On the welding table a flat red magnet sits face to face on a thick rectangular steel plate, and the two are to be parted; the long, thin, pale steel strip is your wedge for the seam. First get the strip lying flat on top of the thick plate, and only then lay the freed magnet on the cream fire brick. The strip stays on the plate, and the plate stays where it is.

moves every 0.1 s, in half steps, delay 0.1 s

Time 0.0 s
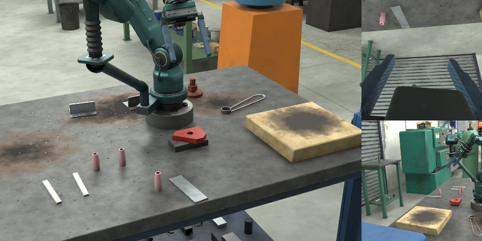C525 R504600554522575437597492525080

hold
R498512502508506499500
R496530504520516496500
R491556507537532493500
R489580513553548490500
R487596517565562487500
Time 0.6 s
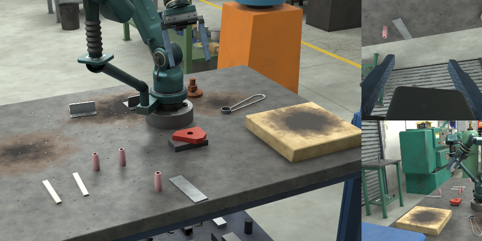C525 R503607555516584448599486509080

R486602521570572484500
R488602523570578482500
R492596523568582478500
R496588520566584475500
R501580516562586473500
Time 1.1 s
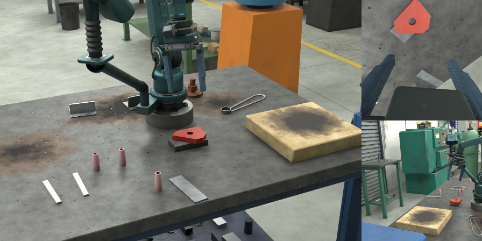C525 R501627559512598487584483449080

R505576514558586473500
R509576511554586472500
R511574509544570478500
R515570507531548485500
R513552507517524493500
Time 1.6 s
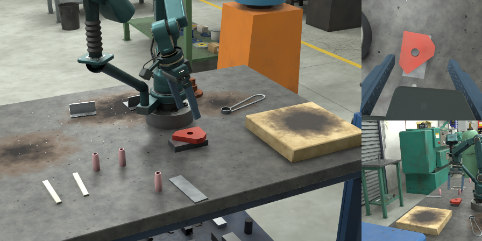C525 R503643562530595512542498409080

R508530505
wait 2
R500500502500500500500
hold
R502504502498500502500
R502520504493498515500
